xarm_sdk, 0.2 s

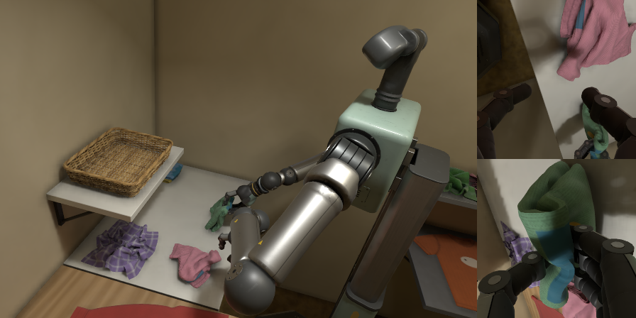R 497 -14 918, 62 31 -72, -69 -21 -69, 4, tips 0 -9 144, 23 7 146, 0 13 148, -23 7 146. L 333 222 954, 35 -11 -93, 94 7 34, 51, tips 0 35 145, 23 -102 129, 0 -33 147, -23 -102 129. Base. Camera 6 926 1833, 38 -76 -53, -85 -51 13
right.set_servo_cartesian([496.6, -13.9, 917.8, -136.0, 4.7, -68.4])
right.set_gripper_position(28)
right.move_thumb(0.0, -9.1, 144.3)
right.move_index(23.0, 7.1, 146.0)
right.move_middle(0.0, 12.8, 147.6)
right.move_ring(-23.0, 6.8, 145.6)
left.set_servo_cartesian([332.7, 222.1, 953.8, 159.7, 7.4, 91.4])
left.set_gripper_position(341)
left.move_thumb(0.0, 35.2, 145.1)
left.move_index(23.0, -102.2, 129.5)
left.move_middle(0.0, -33.0, 146.7)
left.move_ring(-23.0, -102.4, 129.4)
base.move(0.0, 0.0, 0.0)

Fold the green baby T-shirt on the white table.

right.set_servo_cartesian([514.4, -11.9, 933.8, -138.2, 4.9, -68.5])
right.set_gripper_position(0)
right.move_thumb(0.0, -4.3, 142.6)
right.move_index(23.0, 4.8, 145.2)
right.move_middle(0.0, 5.9, 145.3)
right.move_ring(-23.0, 6.2, 145.4)
left.set_servo_cartesian([332.4, 221.9, 953.9, 159.6, 7.4, 91.4])
left.set_gripper_position(343)
left.move_thumb(0.0, 34.8, 145.1)
left.move_index(23.0, -102.5, 129.2)
left.move_middle(0.0, -33.8, 146.4)
left.move_ring(-23.0, -102.5, 129.3)
base.move(-0.1, 0.1, 0.0)
